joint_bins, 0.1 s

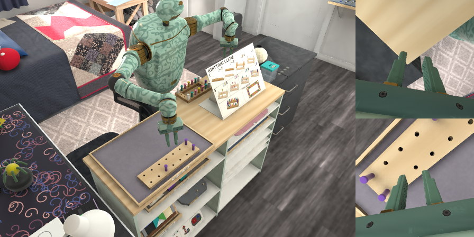R joints 114 66 -103 79 114 -95 -104, 579 -506 89, 20 -13 -97, -56 -83 0, 26. L joints 100 82 -78 136 138 -120 -144, 358 331 102, 0 0 -100, -86 -50 0, 28. Torso joints 236. Base. Camera 1181 -1167 1050, -48 56 -67, 77 64 -2

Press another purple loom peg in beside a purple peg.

123 120 133 99 131 130 106 60 128 128 128 128 128 128 128 64 128 128 128 128
